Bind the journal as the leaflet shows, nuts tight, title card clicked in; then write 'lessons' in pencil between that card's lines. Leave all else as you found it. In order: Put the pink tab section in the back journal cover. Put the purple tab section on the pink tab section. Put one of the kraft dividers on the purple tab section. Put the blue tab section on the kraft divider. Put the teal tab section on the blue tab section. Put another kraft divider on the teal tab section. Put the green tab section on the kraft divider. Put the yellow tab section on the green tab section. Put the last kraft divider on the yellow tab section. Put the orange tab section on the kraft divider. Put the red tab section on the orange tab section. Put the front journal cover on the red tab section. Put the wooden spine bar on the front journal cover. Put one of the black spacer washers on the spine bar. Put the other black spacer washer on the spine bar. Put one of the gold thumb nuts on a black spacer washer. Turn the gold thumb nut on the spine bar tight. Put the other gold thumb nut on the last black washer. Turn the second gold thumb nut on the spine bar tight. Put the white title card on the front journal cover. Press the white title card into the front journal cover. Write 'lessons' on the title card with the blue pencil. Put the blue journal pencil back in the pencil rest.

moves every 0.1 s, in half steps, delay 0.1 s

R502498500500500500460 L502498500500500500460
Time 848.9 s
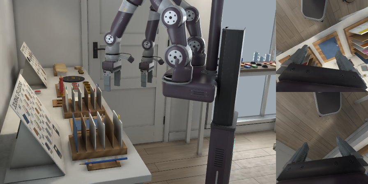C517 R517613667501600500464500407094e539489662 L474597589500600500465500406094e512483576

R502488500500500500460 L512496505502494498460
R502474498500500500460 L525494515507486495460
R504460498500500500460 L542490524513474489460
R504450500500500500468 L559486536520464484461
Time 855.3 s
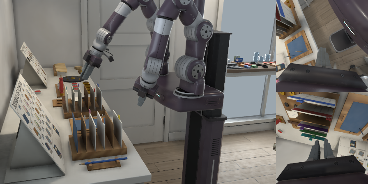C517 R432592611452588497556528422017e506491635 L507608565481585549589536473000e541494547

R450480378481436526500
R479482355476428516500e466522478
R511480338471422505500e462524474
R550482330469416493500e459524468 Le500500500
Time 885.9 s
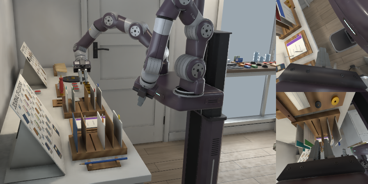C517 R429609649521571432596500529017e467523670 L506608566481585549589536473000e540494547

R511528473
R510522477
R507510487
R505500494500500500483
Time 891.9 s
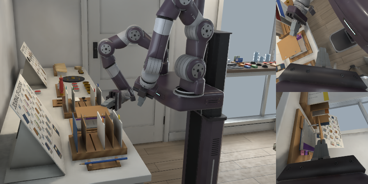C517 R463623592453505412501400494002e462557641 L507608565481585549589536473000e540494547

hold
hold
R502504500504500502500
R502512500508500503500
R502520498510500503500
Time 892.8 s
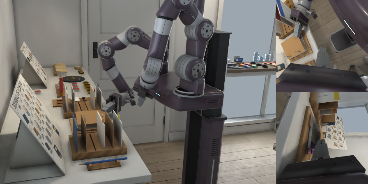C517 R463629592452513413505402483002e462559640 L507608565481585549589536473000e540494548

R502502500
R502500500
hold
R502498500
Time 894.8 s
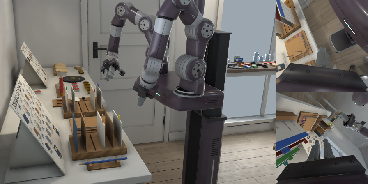C517 R465595629503535407581444482017e484510671 L507608566481585549589536473000e540494547

R453500588522458542500
R453508586522458542500
R452516579522458544500
R451530561522458542500
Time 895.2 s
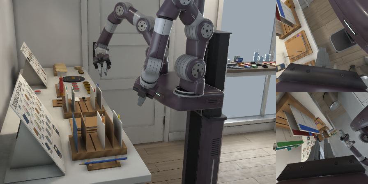C517 R455595648517553417596474503017e483510674 L507608566481585549589536473000e540494547

R453544543520462540500
R462546522517470532500
R473540507514478524500
R486522499509488515500
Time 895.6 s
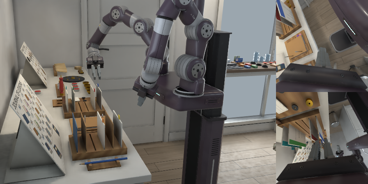C517 R446604657521568430597497526017e477515674 L506608566481585549589536473000e541494547

hold
hold
R502498498
hold
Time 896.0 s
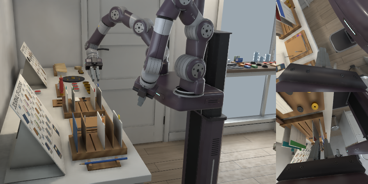C517 R445606657520571433596500529017e476515673 L507608566481585549589536473000e540494547

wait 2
R505510490
R508520481
R511528473
R511530469
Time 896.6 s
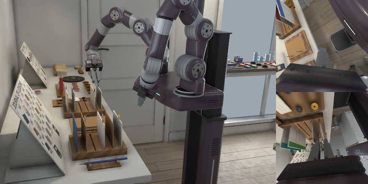C517 R445609655520571433596500529017e475516673 L507608566481585549589536473000e540494547

R511528471
R508522477
R507512487
R505502494500500500483
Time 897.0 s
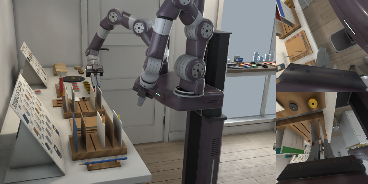C517 R447615649521571432596500529017e473518671 L507608566481585549589536473000e540494547

hold
hold
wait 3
R500494500
R502476500
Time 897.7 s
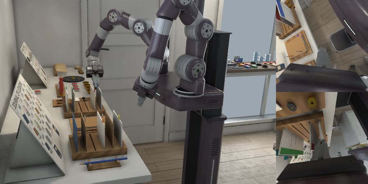C517 R447615648521571433596500529003e473519671 L507608566481585549589536473000e540494547

R502456498
R503440494
R505430490
R508416485
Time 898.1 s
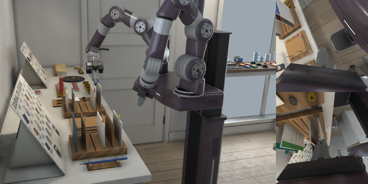C517 R447608648520571433596500529003e476513669 L507608566481585549589536473000e540494547

R510406477
R516404461497504494500
R522404444493508487500
R528422421486516478500
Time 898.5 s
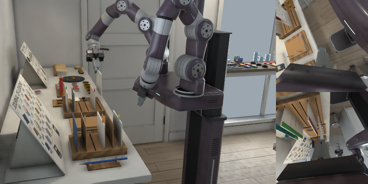C517 R449589643520571432596499527003e486502663 L507608566481585549589536473000e540494547

R534444401481526470500
R537466391480532462500
R538480389478534458500
R538492389474538455500
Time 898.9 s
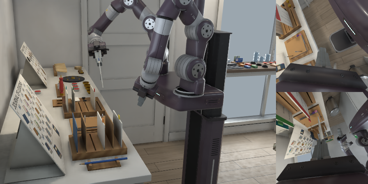C517 R455576623520559422598482512003e493496656 L507608565481585549589536473000e540494547

R535502397474538455500
R529508411476538455500
R526514424476538455500
R523522438475540453500
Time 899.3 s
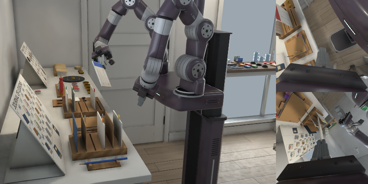C517 R461576601513538408587452492003e492497650 L507608565481585549589536473000e540494547

R519528452477540453500
R514534465476540455500
R511538475476540455500
R509544487478538456500
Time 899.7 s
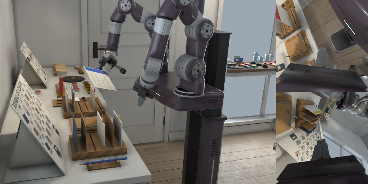C517 R465582589494519402562424481003e485504646 L507608565481585549589536473000e540494548

R507550495479538454500
R504556500476538455500
R504560504478536458500
R501560506482532464500
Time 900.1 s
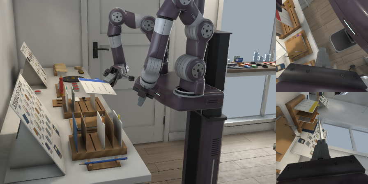C517 R466592587471507405529406484003e474520642 L507608565481585549589536473000e541494548

R499558508485526470500
R497558510490518479500
R495556512495512485500
R493552513
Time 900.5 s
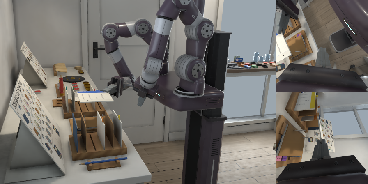C517 R465605588455505411506400492003e467538637 L507608565481585549589536473000e541494548

R492548515498502498500
R493546513
R493542511
R495526508
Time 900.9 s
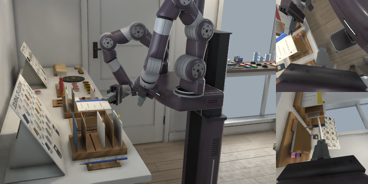C517 R463616591453504412502400494003e464550640 L507608565481585549589536473000e541494547

hold
R502498500
hold
hold
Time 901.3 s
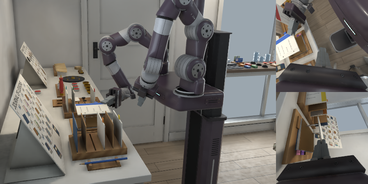C517 R463619592453505412502400493003e463553642 L507608565481585549589536473000e540494547

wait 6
R502500498
R500502496498500498500
R500504498
R502506500
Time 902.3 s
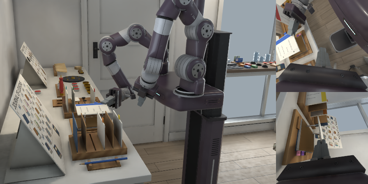C517 R463619591453505412502400494003e463554641 L507608565481585549589536473000e540494547

R502506500
R502508500
R502508500
R502508500500500498500
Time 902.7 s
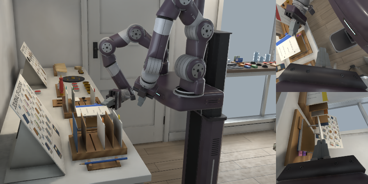C517 R462621591453505412501400494003e463555641 L507608565481585549589536473000e540494547

R502506500
hold
hold
hold
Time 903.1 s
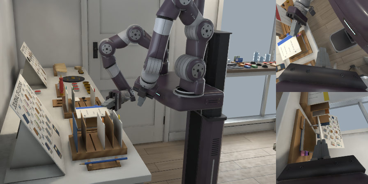C517 R462623591453505412500400494003e463557641 L507608565481585549589536473000e540494547

R502506500504500502500
R502514500508500503500
R502518500510500503500
R502524498516500504500
R502530498522500504500
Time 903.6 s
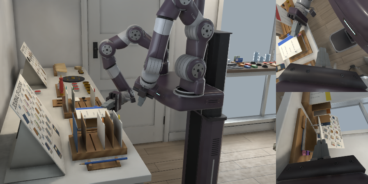C517 R463624591453505412502400493003e463558641 L507608566481585549589536473000e540494547

R502522498516500504515
R502512498508500503514
hold
hold
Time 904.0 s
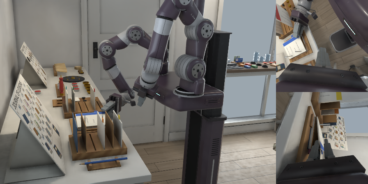C517 R463630591452514413504402481017e463558639 L507608565481585549589536473000e540494547

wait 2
R504498504
R512498519500496500500
R521498534500492500500
R527492545502488502500
